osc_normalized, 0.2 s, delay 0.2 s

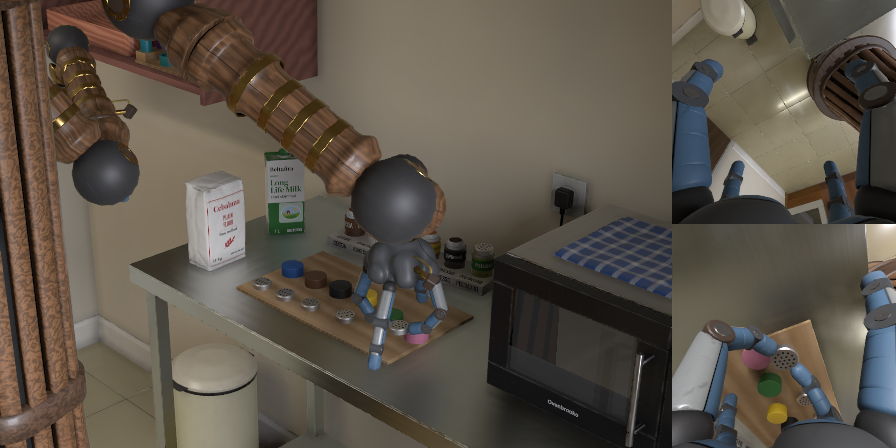R 429 -465 42, 0 0 -100, -15 99 0, 32, tips 0 -25 163, 125 0 172, 0 27 163, -126 0 171. L 439 270 163, 0 0 -100, 0 -100 0, 195, tips 0 110 179, 110 0 179, 0 -110 179, -110 0 179. Camera -1085 -1247 988, 79 47 -40, 52 -86 0

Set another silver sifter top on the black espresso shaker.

[0.273, 0.038, 0.082, 0.001, 0.004, 0.148, 0.82, 0.000, 0.000, 0.000, 0.000, 0.000, 0.000, 0.000, 0.000, 0.000, 0.011, 0.000, 0.008, 0.002, 0.000, -0.001, 0.000, 0.000, 0.000, -1.00, 0.000, 0.000, 0.000, 0.000, 0.000, 0.000, 0.000, 0.000, 0.000, 0.000, 0.000, 0.000]
